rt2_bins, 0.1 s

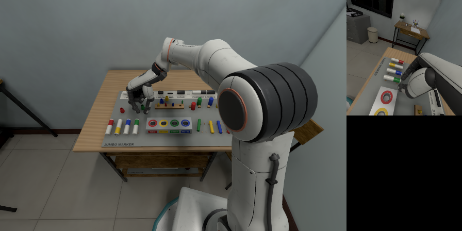R 419 435 914, -28 -4 -96, -10 99 -1, 4, tips 21 48 176, 22 85 178, 9 62 104, -14 57 93, -30 56 84. Camera 15 177 1435, 61 16 -78, 26 -97 0

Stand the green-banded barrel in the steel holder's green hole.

0 125 134 123 130 130 137 244 128 128 128 128 128 128 128 128 128 128 128 128 128 128 128
